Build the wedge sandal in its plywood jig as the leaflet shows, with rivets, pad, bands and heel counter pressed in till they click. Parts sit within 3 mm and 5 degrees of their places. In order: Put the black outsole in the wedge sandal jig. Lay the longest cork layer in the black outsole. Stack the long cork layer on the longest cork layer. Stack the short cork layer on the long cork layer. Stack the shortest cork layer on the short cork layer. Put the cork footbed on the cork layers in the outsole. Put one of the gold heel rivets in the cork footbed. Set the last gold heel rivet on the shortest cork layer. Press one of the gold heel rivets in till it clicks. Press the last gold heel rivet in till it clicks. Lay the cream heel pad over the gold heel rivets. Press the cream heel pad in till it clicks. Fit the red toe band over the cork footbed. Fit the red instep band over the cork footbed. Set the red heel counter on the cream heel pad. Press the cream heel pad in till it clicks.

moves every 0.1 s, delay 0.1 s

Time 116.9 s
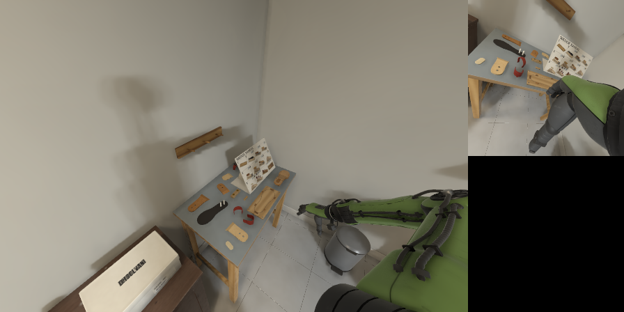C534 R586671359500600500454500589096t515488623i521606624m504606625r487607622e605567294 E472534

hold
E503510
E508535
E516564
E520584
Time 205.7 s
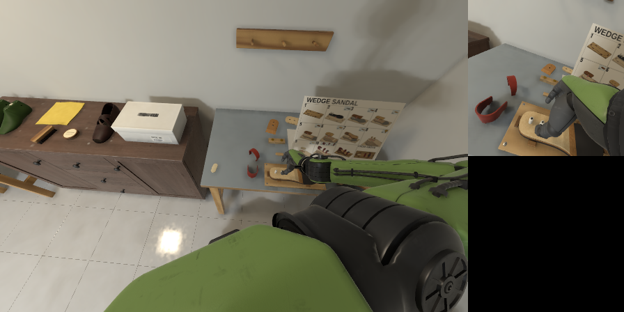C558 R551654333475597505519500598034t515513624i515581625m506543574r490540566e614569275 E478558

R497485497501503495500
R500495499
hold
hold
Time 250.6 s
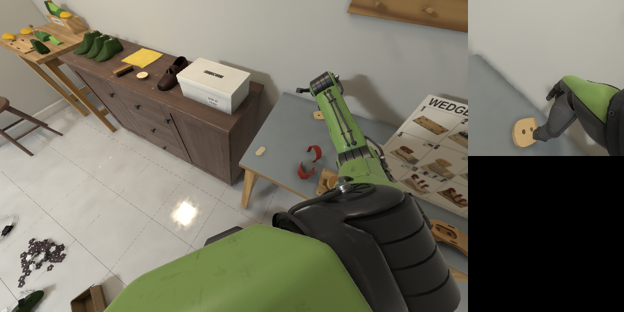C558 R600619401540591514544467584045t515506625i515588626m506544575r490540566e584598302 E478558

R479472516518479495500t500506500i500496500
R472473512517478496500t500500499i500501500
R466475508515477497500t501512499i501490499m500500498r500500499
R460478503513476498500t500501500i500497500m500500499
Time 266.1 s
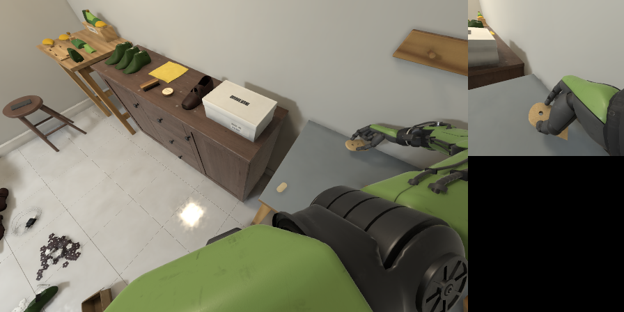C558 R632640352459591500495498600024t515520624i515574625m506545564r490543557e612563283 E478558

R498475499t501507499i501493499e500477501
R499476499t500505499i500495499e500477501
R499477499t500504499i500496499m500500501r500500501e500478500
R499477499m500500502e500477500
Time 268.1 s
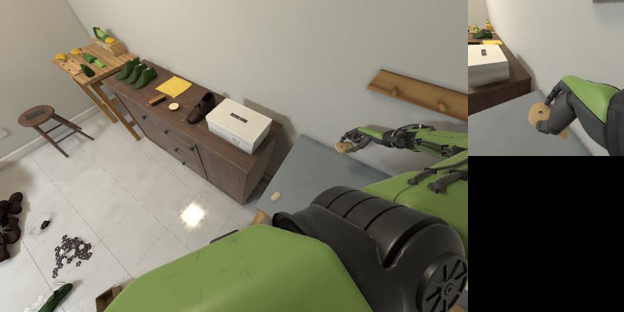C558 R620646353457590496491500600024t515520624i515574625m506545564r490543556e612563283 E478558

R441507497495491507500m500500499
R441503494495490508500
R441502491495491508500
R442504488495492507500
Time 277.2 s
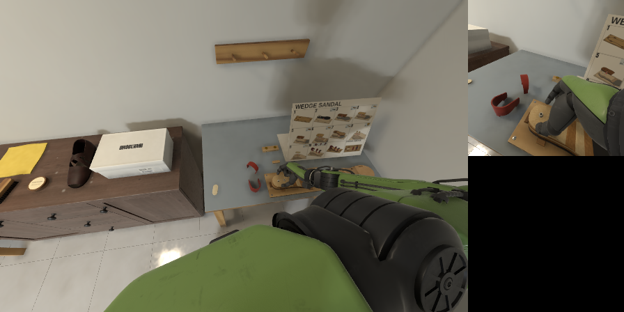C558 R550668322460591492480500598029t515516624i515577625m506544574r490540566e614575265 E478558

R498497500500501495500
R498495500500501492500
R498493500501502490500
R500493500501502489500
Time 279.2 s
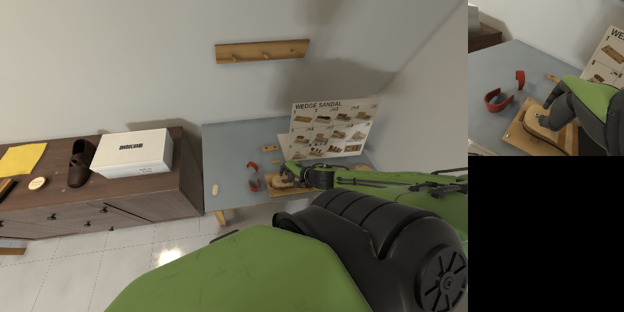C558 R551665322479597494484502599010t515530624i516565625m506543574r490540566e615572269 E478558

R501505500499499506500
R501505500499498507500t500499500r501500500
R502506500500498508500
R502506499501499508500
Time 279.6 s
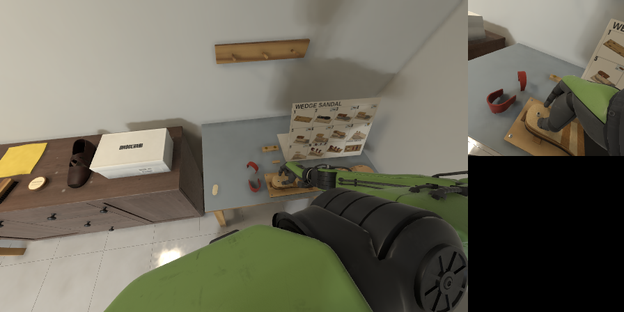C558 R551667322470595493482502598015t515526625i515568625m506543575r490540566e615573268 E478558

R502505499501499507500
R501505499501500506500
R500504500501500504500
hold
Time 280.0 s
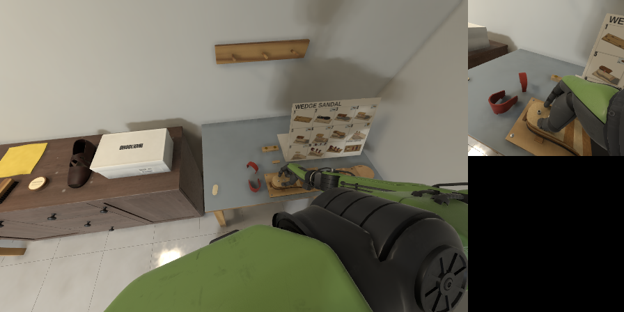C558 R551669322460591494481498598016t515525624i515568625m506543575r490540566e614576263 E478558

R500500500500500499500
hold
hold
hold
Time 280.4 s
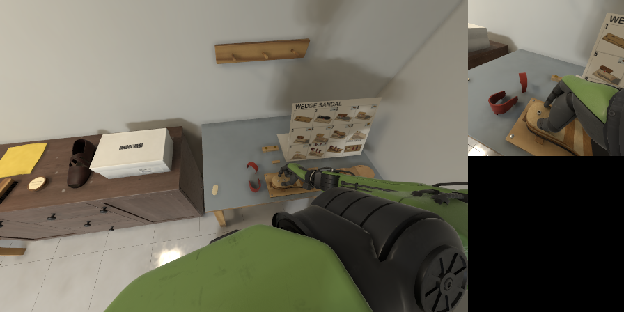C558 R552669322461592493481499598016t515525625i515568625m506543575r490540566e614576263 E478558

hold
hold
R499494504498496504500t500493500i500506500
R499486507495491510500t500483499i500515500
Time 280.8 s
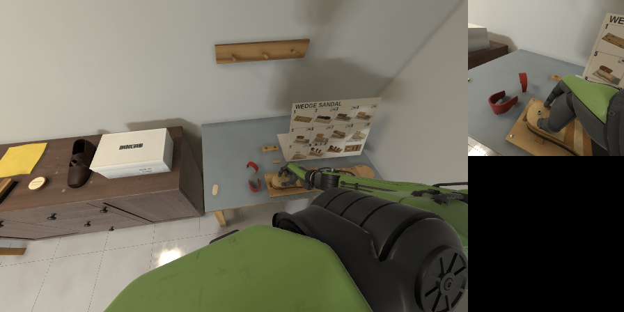C558 R552668322460591493480499598016t515525625i515569625m506543575r490540566e614576263 E478558

R500480510491487513500t500477500i500521500
R506476510488485514500t500484500i500516500
R523481510489487510500
R540488509493490506500
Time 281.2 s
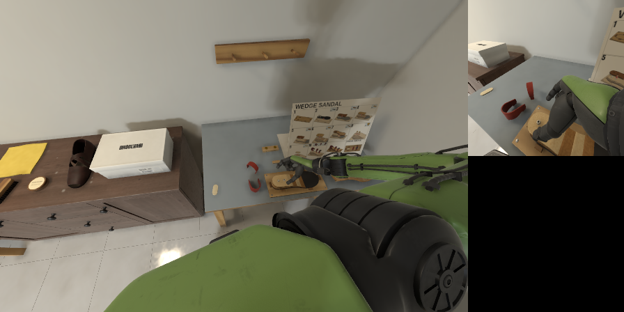C558 R553660325447580472461507592049t515503625i515590626m506543575r490540566e614565278 E478558

R551494506497493502500
R557497504500495500500
R558498502502498497500
R557499502503499495500
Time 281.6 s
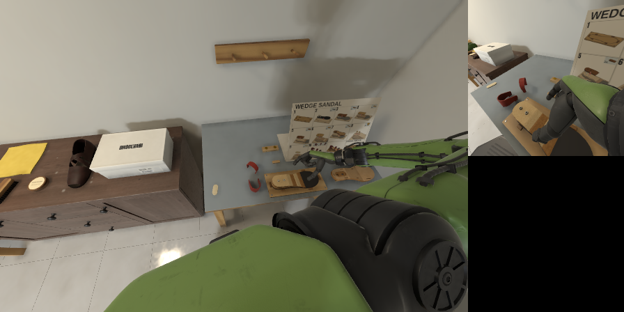C558 R576657328449578464453509588050t515502624i515591626m506543575r490540566e612561283 E478558

R556499505504501492500
R556499510505503490500
R555499513507504488500
R555499514508505486500
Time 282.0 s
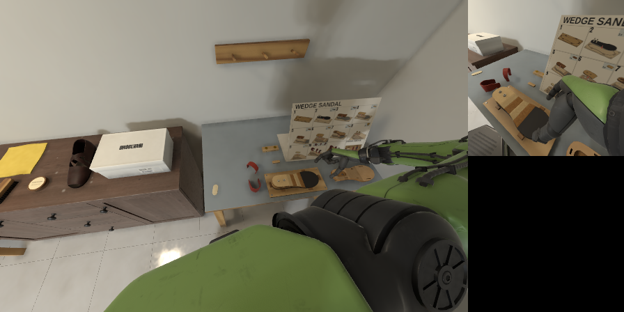C558 R601657331458586471456508589050t515502624i515591626m506543575r490540566e613561282 E478558

R555499512507506485500
R555499510507506484500
R555499507507507483500
R555500505508508481500
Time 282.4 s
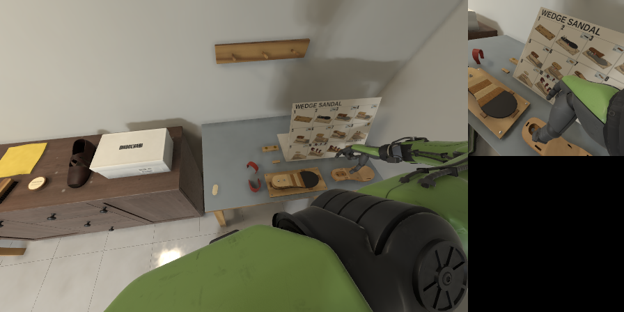C558 R625656337476596484466507594050t515502624i515591626m506543575r490540566e613562281 E478558

R551507501508508480500
R543516497507508480500
R523523495505507484500
R502525495503505489500
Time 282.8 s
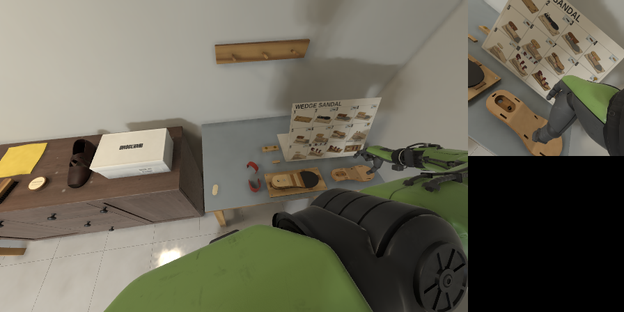C558 R646661337503600496479505598050t515502624i515591626m506543575r490540566e614565277 E478558

R495517498501503494500
R497506500
hold
hold
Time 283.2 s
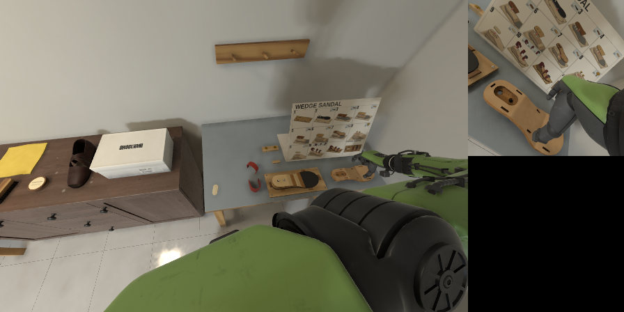C558 R646667336510599497483504598050t515502624i515591626m506543575r490540566e614568274 E478558

hold
R494511495501501499500
R490521490502502497500
R492522491504502496500
R496517496505502496500
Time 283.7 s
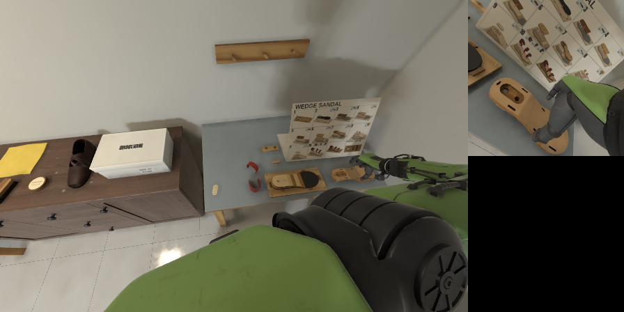C558 R644670334511599498484504599050t515502624i515591626m506543575r490540566e615570271 E478558

R497512499504501497500
R498508500502501498500
R499504500
hold
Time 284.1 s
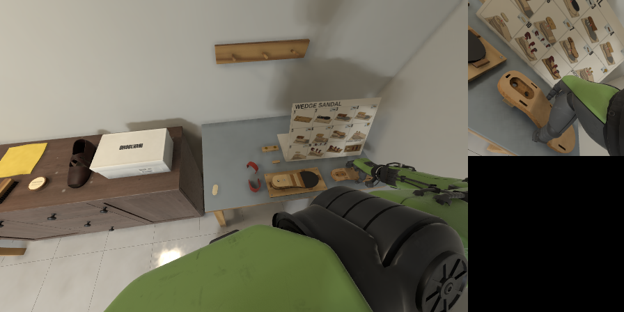C558 R643677333517599503487499599050t515502624i515591626m506543575r490540566e614577266 E478558

hold
Rt500504500i500497500
Rt500505500i500496500
hold
Rt500504500i500496500
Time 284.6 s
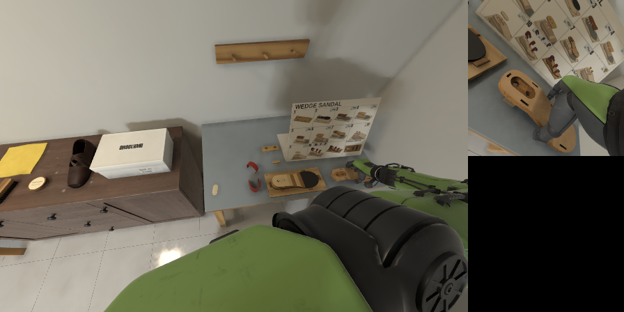C558 R643678333517598504487499599046t515505624i515588626m506543575r490540566e614577266 E478558

Rt500504500i500496500
Rt500504500i500496500
Rt500504500i500496500
Rt500499500i500501500
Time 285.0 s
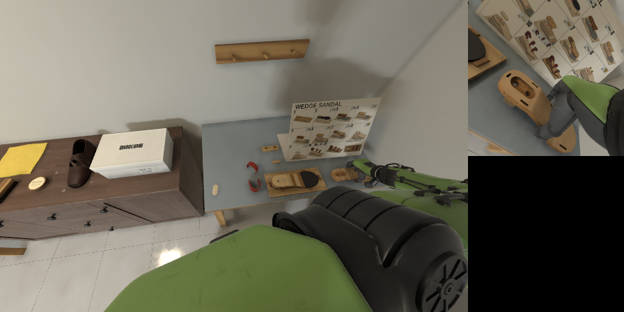C558 R643677333517598504487499599039t515510624i515584626m506543575r490540566e614577266 E478558

Rt500505500i500495500m500500499r500500499
Rt501512499i501488499m500500497r500500497
Rt501517498i501482498
Rm500500497r500500497
Rt501518498i501482498m500500497r500500497
Rm500500497
Rm500500497r500500497
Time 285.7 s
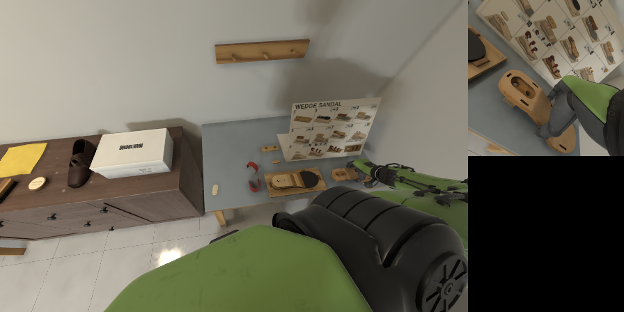C558 R643677333517598504487499599036t515512624i515582625m506544570r490540561e614577266 E478558

R500499500m500500497
R500494500i502482498m500500497r500501497e500495500
R500486500e500487500
R499479500m500500497r499501498e500480500
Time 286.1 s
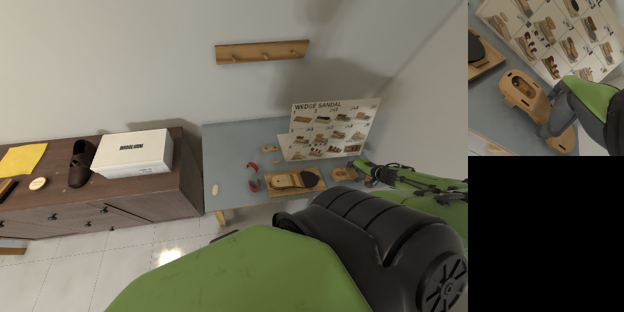C558 R643677333517599503487499599037t515511624i515582625m506544566r490541558e614578266 E478558

R499476499e500477501
R499477499e500478500
R499482499m500501499r500501499e500483499
R500491500
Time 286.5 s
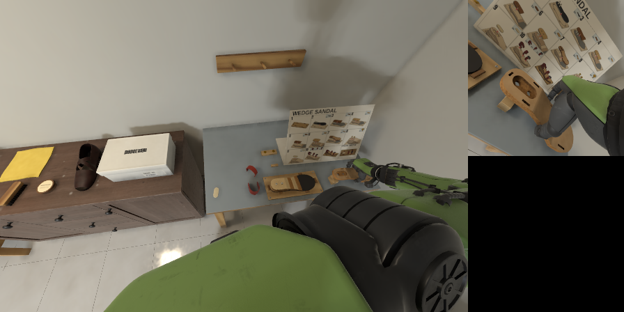C558 R643677333517599503487499599037t515511624i515582626m506544564r489542557e614578266 E478558

hold
hold
R500499501
hold
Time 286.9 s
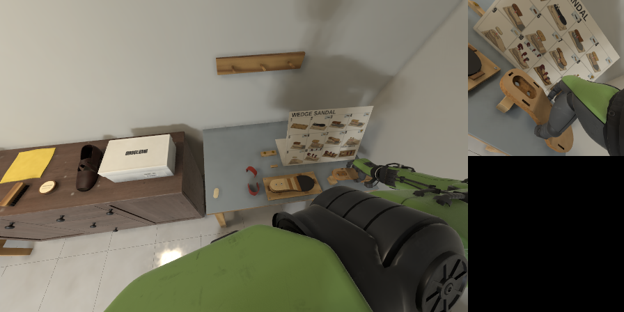C558 R643677333517599503487499599037t515511624i515582626m506545563r490543556e614577266 E478558

R499499500
R491494505499499501500
R481489511496498503500
R467488514493498503500
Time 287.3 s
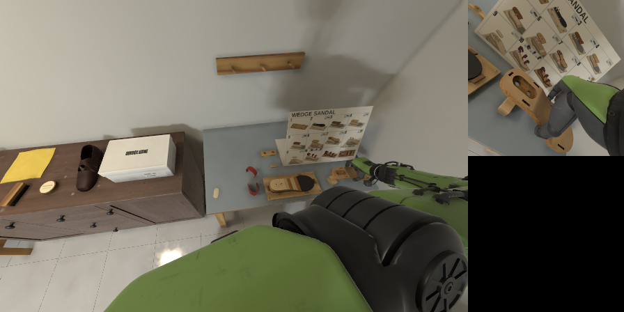C558 R640676335515599502486500599037t515511624i515582626m506545563r490543556e614576267 E478558

R455491515492499502500
R451496512494501499500
R454500507497502495500
R460500503500503493500
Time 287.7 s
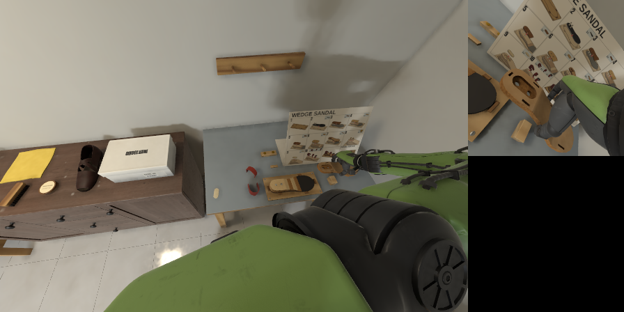C558 R622673339515599493486509599037t515511624i515582626m506545563r490543556e614564277 E478558

R464497501502504493500
R461495498503503494500
R456494495504501496500
R451493493504499500500
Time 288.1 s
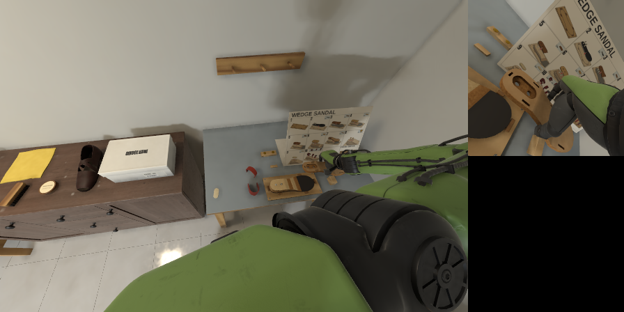C558 R605672340524597495491507599037t515511624i515582626m506545563r490543556e613561282 E478558

R449494492504496505500
R448495491504495506500
R448494489504496505500
R455493490504497504500
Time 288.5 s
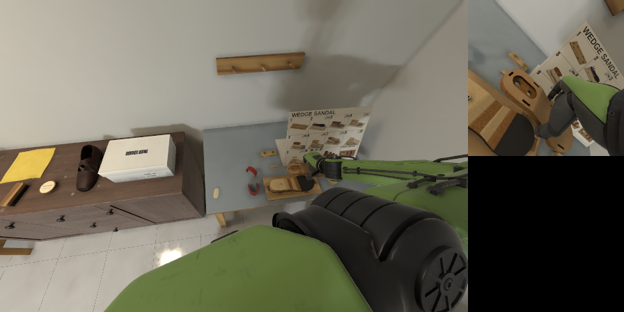C558 R583670336519598502486501599037t515511624i515582626m506545563r490543556e614568274 E478558

R465493493503498503500
R479495496
hold
hold
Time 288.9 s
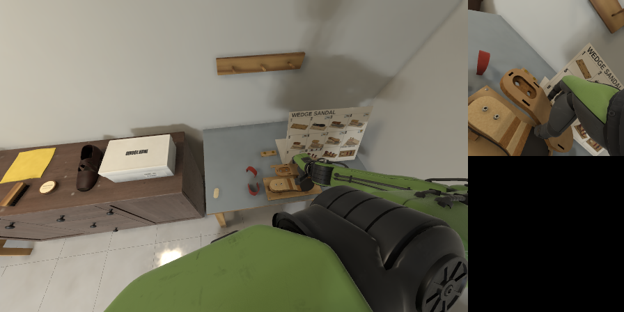C558 R571667333516599506484497599037t515511624i515582626m506545563r490543556e613578266 E478558

hold
R500500500500500500500
hold
B500500498
B500500491
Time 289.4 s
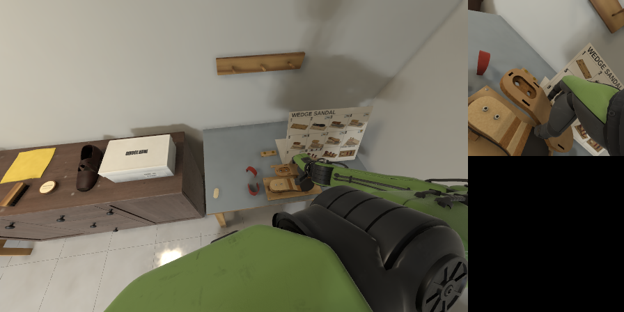C558 R571667333516599506484497599037t515511624i515582626m506545563r490543556e613579265 E478558

B500500485
B500500487
hold
hold
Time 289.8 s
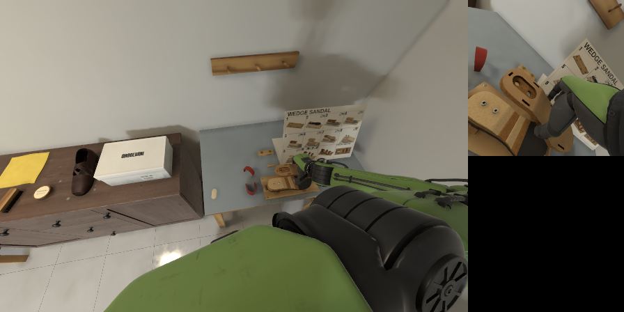C558 R571667334516599506484496599037t515511624i515582626m506545563r490543556e613579265 E478558

hold
R499501500
R500505500e500506500
R500513500e500512502
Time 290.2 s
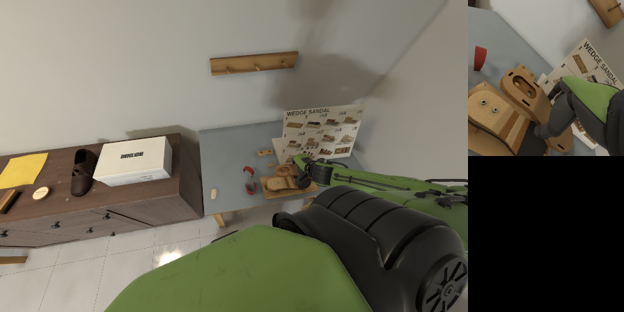C558 R571668333516599506484496599037t515511624i515582626m506545563r490543556e613579265 E478558

R500521500e500521500
R499524501e499525497
R499521501e500522501
R499516500e501514504
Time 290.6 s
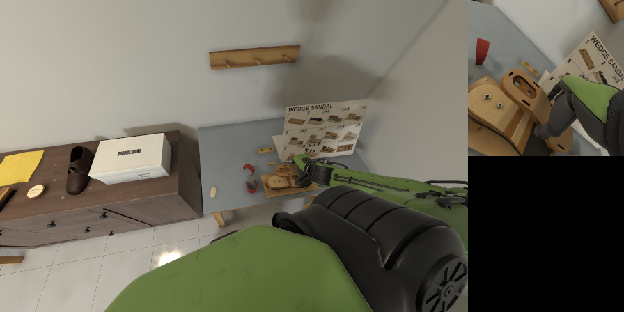C558 R571668333516599506484496599037t515511624i515582626m506545563r490543556e613580264 E478558

R500508499
hold
hold
hold
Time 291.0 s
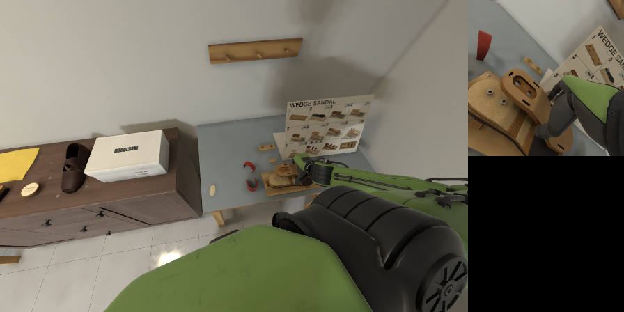C558 R571667333516599506484497599037t515511624i515582626m506545563r490543556e613578266 E478558

hold
hold
hold
hold
R494502490499500498500
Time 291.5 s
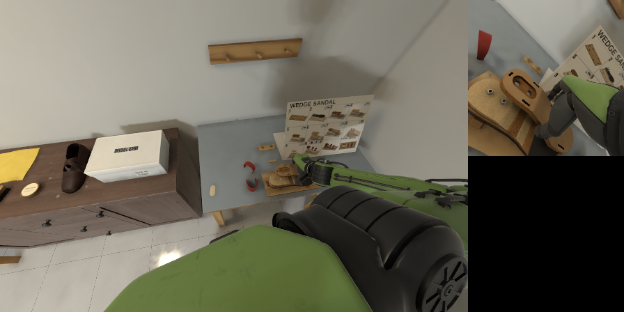C558 R571667333516599506484497599037t515511624i515582626m506545563r490543556e613579265 E478558

R488506481498501497500
R487507482
R491506488499500498500
R496506494499500499500
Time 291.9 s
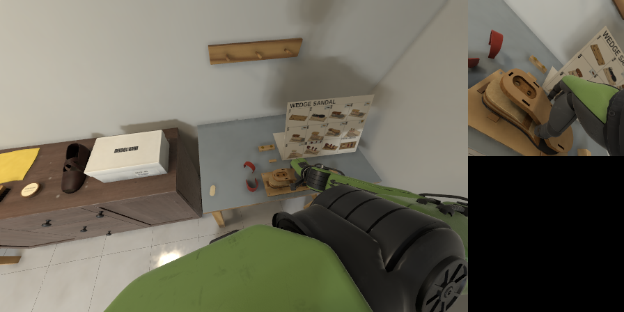C558 R567669328518598504485499599037t515511624i515582626m506545563r490543556e611587258 E478558

R498505498
R499503500
R500501500
hold
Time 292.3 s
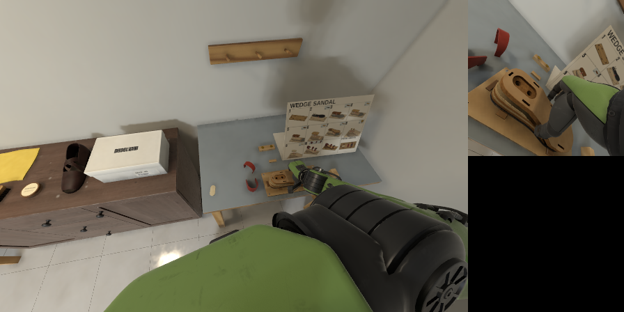C558 R566671326519598503485500599037t515511624i515582626m506545563r490543556e609591254 E478558

hold
hold
R500502500
R500504500
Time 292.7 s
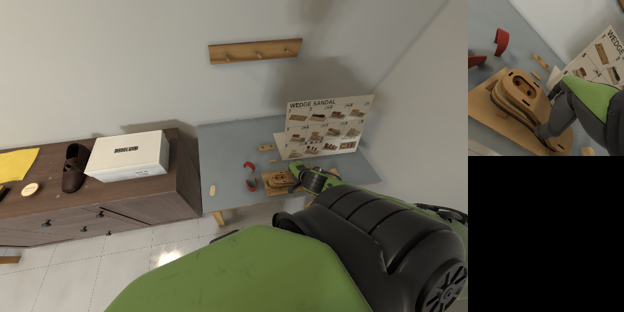C558 R566672326519598503485500599037t515511624i515582626m506545563r490543556e609591254 E478558

R499506500
R499506500
hold
hold
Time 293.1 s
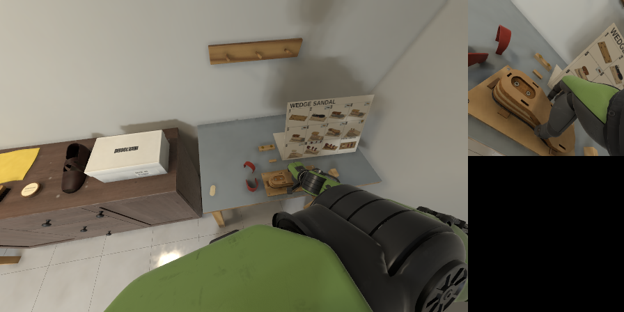C558 R566674326519598503485500599037t515511624i515582625m506545563r490543556e607594252 E478558

Rt501516498i501485498
R500501500t500507500i500494500
Rt500499500i500501500
Rt500498500i500502500
Rt500497500i500503500
Rt500497500i500504500
Rt500496500i500504500m500499504r500499504
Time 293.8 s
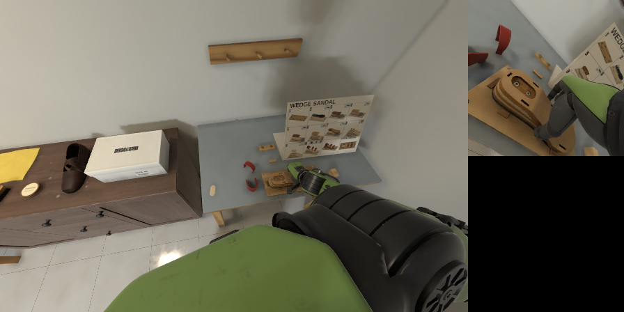C558 R566674326519598503485500599041t515509624i515585625m506545563r490543556e607595252 E478558

Rm500499507r500498506
Rm500499507r500498507
Rm500500506r500499505
Rm500500504r500500504
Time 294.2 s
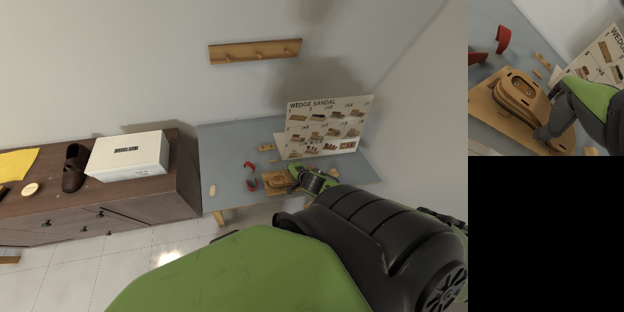C558 R566674326519598503485500599046t515505624i515588625m506543568r490541561e607595252 E478558

Rm500500503
hold
R500499500
R502494500
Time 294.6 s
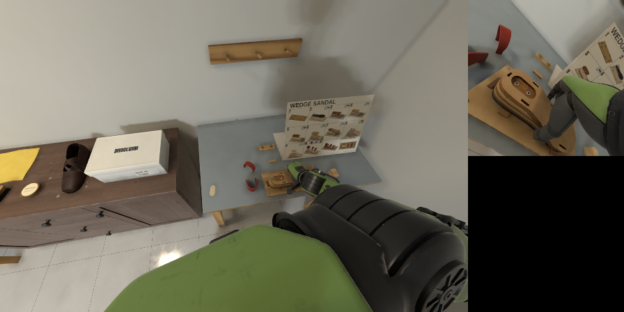C558 R566674326519598503485500599046t515505624i515588625m506543574r490541566e607595252 E478558

R504487501
R503480501
R500476501499501499500
R497478500
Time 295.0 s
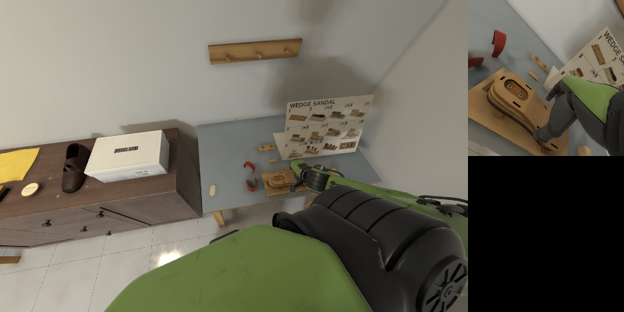C558 R567668327519598503485500599046t515505624i515588625m506543574r490541566e611586258 E478558

R496484498499500500500
R497491498
R499496499
hold
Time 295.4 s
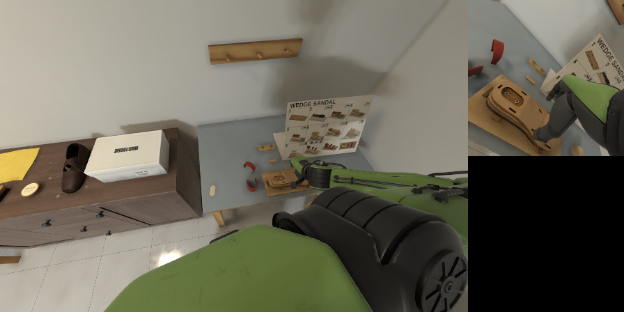C558 R566662326520598502485501599046t515505624i515588625m506543574r490541566e614574268 E478558

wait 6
Ri500501500
Rt500497500i500505500
Rt500491500i500510500
Rt500486499i500513499
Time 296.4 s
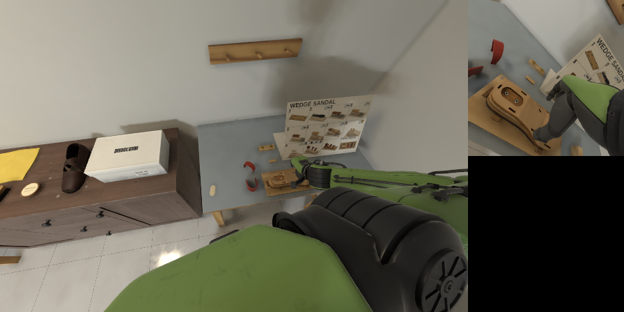C558 R566662326520598502485501599048t515504624i515590625m506543574r490541566e614573269 E478558

Rt501487498i501511498
hold
R500500500
Rt500499500
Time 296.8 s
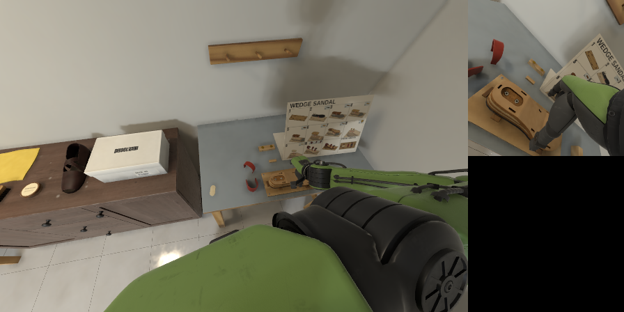C558 R566662326520598502485501599069t515489623i515603625m506543574r490541566e614573269 E478558

hold
hold
hold
R500500499
hold
hold
R500500500
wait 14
R500496505502501498500t500512502i500493501
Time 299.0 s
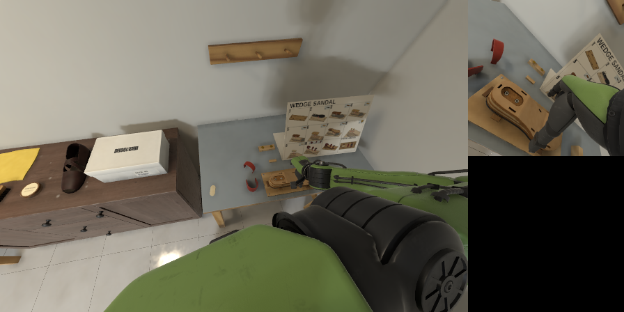C558 R566662326520598502485501599070t515488623i515602625m506543574r490541566e614574269 E478558

R498494509504503497500t500516501i500488501
R491495512505504496500t500515497
R482499513504503496500t500510492i500496498
R469501514502502498500t500512484i499493489
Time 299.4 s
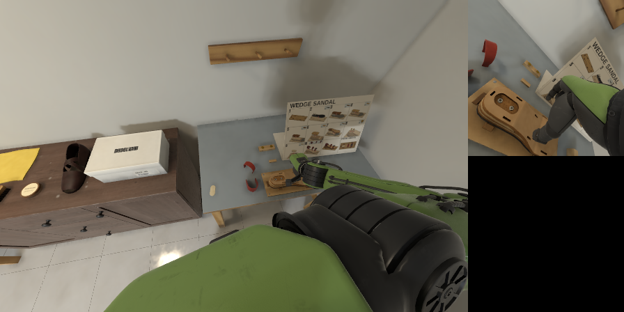C558 R564660330525597506490496599046t515505622i516590626m506543574r490541566e612583263 E478558

R460501514500500500500t500509486i500490484
R460500512499498501500t501511490i501490484
R469499508498497501500t501511497i501491492
R484499504t501506499i502490497
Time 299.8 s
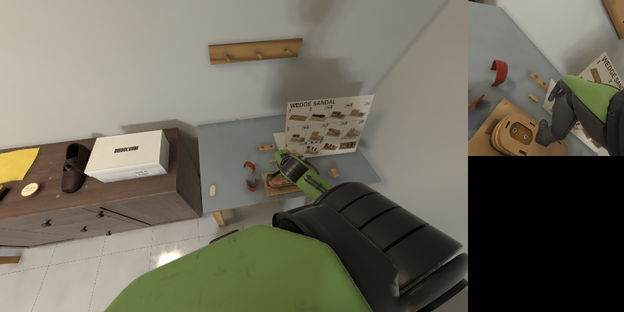C558 R549661335524597506489497599026t516519607i516577609m506543574r490541566e592613253 E478558

R495500501i501495500
Ri501495500
Ri500497500
Rt500503500
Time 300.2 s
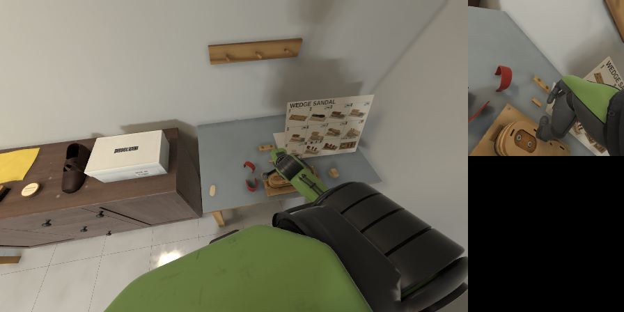C558 R546661336524597505488498599018t517523606i517569608m506543574r490541566e586618253 E478558

Rt500502499i500497499
Rt500502500i499500500 B500500509
Rt500504499i501496499m500500499r500500499 B500500526
R498500500t500501500i500501500m500501500r500500501 B500500544
